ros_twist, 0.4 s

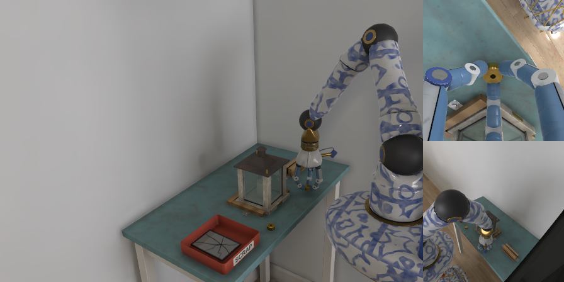R 389 -134 34, 0 1 -100, -32 95 0, 18, tips 0 -17 146, 14 8 146, -16 9 146. Base. Camera -168 1001 773, 61 -69 -40, -77 -64 -7

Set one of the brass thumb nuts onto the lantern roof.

twist: {linear: {x: 0.001, y: 0.000, z: 0.221}, angular: {x: 0.00, y: -0.01, z: 0.70}}
gripper: {position: 0.003}
thumb: {thumb_x: 0.000, thumb_y: 0.006, thumb_z: -0.003}
index: {index_x: -0.007, index_y: -0.004, index_z: -0.006}
middle: {middle_x: 0.009, middle_y: -0.006, middle_z: -0.004}
cmd_vel: {linear: {x: 0.000, y: 0.000}, angular: {z: 0.000}}
